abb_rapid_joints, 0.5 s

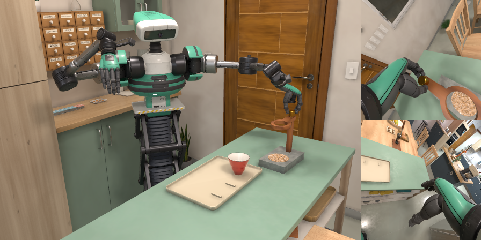R joints 84 60 -47 114 -108 100 -136, 465 -245 396, 0 0 -100, 100 0 0, 96, tips 15 -12 123, 21 106 124, 4 106 125, -13 107 122, -28 104 102. L joints 88 62 -79 75 49 -103 98, 523 525 235, 1 0 -100, 2 -100 0, 25, tips 15 -26 124, 24 -65 126, 7 -65 126, -10 -40 66, -21 -39 59. Torso joints 340. Base. Camera 1775 -295 674, -92 22 -31, 24 97 -3
T_ROB_R: MoveAbsJ [84.0,60.3,-46.6,114.0,-108.3,100.1,-136.2], vmax, fine, tool0;
T_ROB_R: g_MoveTo 96.0;
T_ROB_R: Set_thumb [15.0,-12.0,123.1];
T_ROB_R: Set_index [21.1,105.6,124.2];
T_ROB_R: Set_middle [4.0,106.3,125.3];
T_ROB_R: Set_ring [-12.5,106.7,121.6];
T_ROB_R: Set_little [-28.1,104.4,102.2];
T_ROB_L: MoveAbsJ [87.6,62.0,-78.7,75.5,49.2,-103.2,97.6], vmax, fine, tool0;
T_ROB_L: g_MoveTo 24.6;
T_ROB_L: Set_thumb [15.3,-25.6,124.5];
T_ROB_L: Set_index [23.9,-65.2,125.9];
T_ROB_L: Set_middle [6.7,-65.1,125.9];
T_ROB_L: Set_ring [-9.6,-40.0,66.4];
T_ROB_L: Set_little [-21.4,-39.2,59.5];
Set_torso [340.4];
Set_base [0.0,0.0,0.0];

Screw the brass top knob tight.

T_ROB_R: MoveAbsJ [84.0,60.2,-46.6,113.9,-108.4,100.1,-136.3], vmax, fine, tool0;
T_ROB_L: MoveAbsJ [82.0,80.7,-74.2,89.1,64.9,-66.4,41.0], vmax, fine, tool0;
T_ROB_L: g_MoveTo 7.0;
T_ROB_L: Set_thumb [16.1,-45.5,119.0];
T_ROB_L: Set_index [22.6,-55.3,122.9];
T_ROB_L: Set_middle [5.7,-56.3,122.0];
T_ROB_L: Set_ring [-9.6,-40.0,61.2];
T_ROB_L: Set_little [-20.5,-39.3,56.1];
